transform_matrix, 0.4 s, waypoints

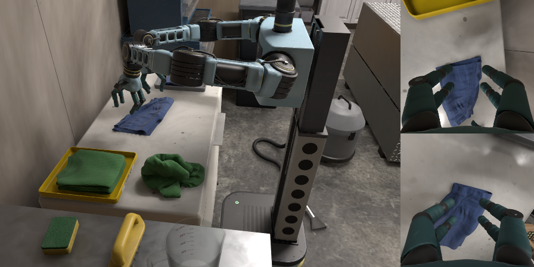R 550 -104 90, -13 0 -99, -97 -21 13, 42, tips 19 -29 131, 19 28 131, -19 28 131, -19 -29 131. L 599 121 128, 23 3 -97, 93 -29 22, 50, tips 18 33 131, 19 -33 131, -19 -33 131, -19 33 131. Base. Camera 193 1132 764, 10 -80 -59, -99 -13 1
right matrix: 0.205 -0.970 -0.131 0.550 -0.978 -0.207 0.000 -0.104 -0.028 0.129 -0.991 0.090; gripper: 0.042; thumb: 0.019 -0.029 0.131; index: 0.019 0.028 0.131; middle: -0.019 0.028 0.131; ring: -0.019 -0.029 0.131
left matrix: 0.274 0.933 0.234 0.599 0.957 -0.288 0.027 0.121 0.093 0.217 -0.972 0.128; gripper: 0.050; thumb: 0.018 0.033 0.131; index: 0.019 -0.033 0.131; middle: -0.019 -0.033 0.131; ring: -0.019 0.033 0.131
base: 0.000 0.000 0.000

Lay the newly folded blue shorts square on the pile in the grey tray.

right matrix: 0.651 -0.755 -0.080 0.541 -0.755 -0.654 0.031 -0.110 -0.076 0.040 -0.996 0.083; gripper: 0.043; thumb: 0.019 -0.030 0.131; index: 0.019 0.030 0.131; middle: -0.019 0.029 0.131; ring: -0.019 -0.030 0.131
left matrix: 0.602 0.692 0.398 0.539 0.751 -0.660 0.010 0.182 0.269 0.294 -0.917 0.177; index: 0.019 -0.034 0.131
